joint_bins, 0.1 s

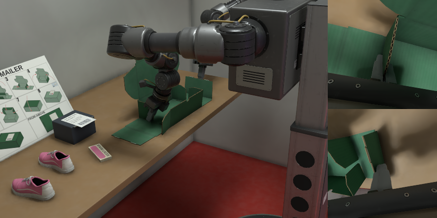R joints 95 47 -116 111 -50 4 -26, 474 -244 71, 1 34 -94, -3 -94 -34, 0. L joints 88 10 -120 110 -65 -39 7, 511 103 18, 46 -1 -89, -2 -100 0, 2. Torso joints 714. Base. Camera -396 1262 730, 53 -74 -42, -82 -57 -5

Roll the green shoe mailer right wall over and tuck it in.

122 129 127 125 134 126 123 0 128 128 128 128 128 128 128 1 128 128 128 128
